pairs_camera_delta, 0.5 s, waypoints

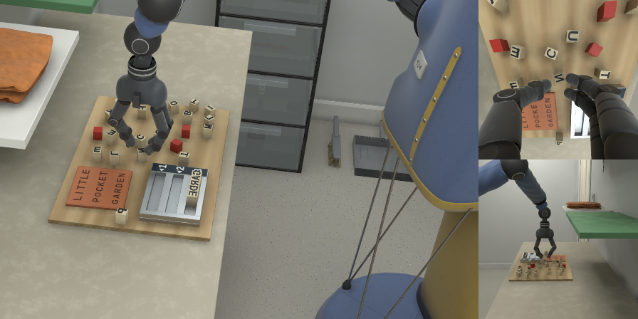R -222 -42 1798, -9 79 61, 98 17 -8, 24, tips 0 -24 176, 15 23 178, -15 22 178. Base. Camera 1148, 9 -79 -61

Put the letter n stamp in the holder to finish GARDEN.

position x=+0 y=+20 z=+15 rotation rx=-0.1 ry=-0.7 rz=+0.1 grip=+1 thumb thumb_x=+0 thumb_y=+1 thumb_z=+0 index index_x=+0 index_y=+0 index_z=+0 middle middle_x=+0 middle_y=+0 middle_z=+0 | base forward=+0 left=+0 turn_left=+0.0
